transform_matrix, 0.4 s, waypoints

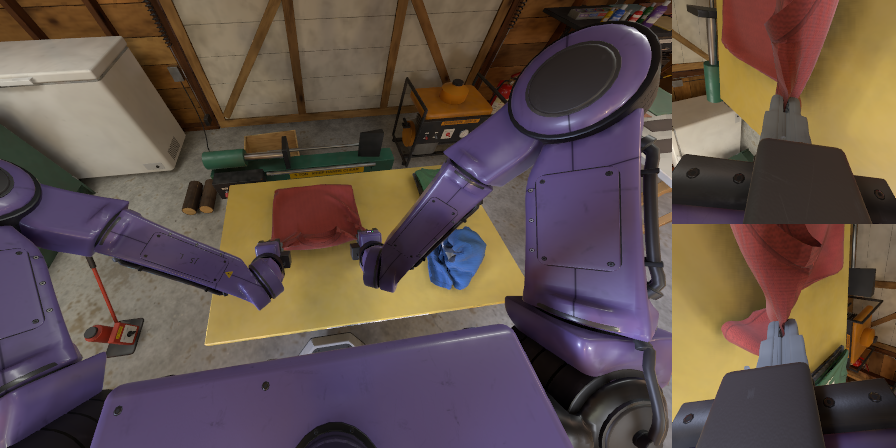R 409 -124 124, 71 -1 -71, 71 -1 71, 4. L 412 114 123, 70 0 -71, -71 0 -70, 4. Base. Head -8 58. Camera 118 -9 687, 53 -7 -85, -14 -99 0
right matrix: 0.014 0.707 0.707 0.409 1.000 -0.008 -0.012 -0.124 -0.002 0.707 -0.707 0.124; gripper: 0.004
left matrix: -0.006 -0.710 0.704 0.412 -1.000 0.004 -0.004 0.114 0.000 -0.704 -0.710 0.123; gripper: 0.004
base: 0.000 0.000 0.000
head: -0.138 1.011

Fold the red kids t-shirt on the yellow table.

right matrix: 0.014 0.707 0.707 0.376 1.000 -0.007 -0.012 -0.124 -0.003 0.707 -0.707 0.094; gripper: 0.006
left matrix: -0.006 -0.711 0.703 0.379 -1.000 0.005 -0.004 0.114 -0.001 -0.703 -0.711 0.093; gripper: 0.000
